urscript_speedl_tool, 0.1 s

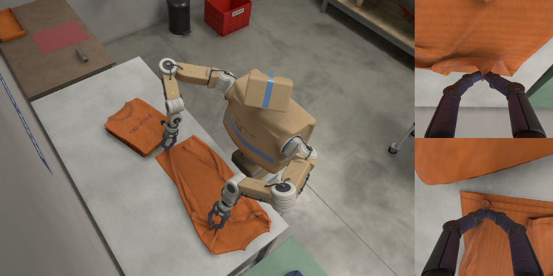R -175 1498 995, -20 97 -16, 78 26 58, 0, tips 0 -5 146, 0 9 146. L 68 1476 555, -30 92 -24, 64 1 -77, 0, tips 0 6 147, 0 -9 147. Base. Camera 1558, 2 82 58, 100 -3 0

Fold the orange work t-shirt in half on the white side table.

speedl(in_tool([-0.002, 0.021, 0.008, 0.00, 0.00, 0.00]), a=5) # right
rq_move(255) # right
set_thumb([0.000, 0.000, 0.000]) # right
set_index([0.000, 0.000, 0.000]) # right
speedl(in_tool([0.106, 0.017, -0.047, -0.14, 0.18, -0.25]), a=5) # left
rq_move(255) # left
set_thumb([0.000, 0.000, 0.000]) # left
set_index([0.000, 0.000, 0.000]) # left
set_base([0.000, 0.000, 0.00])
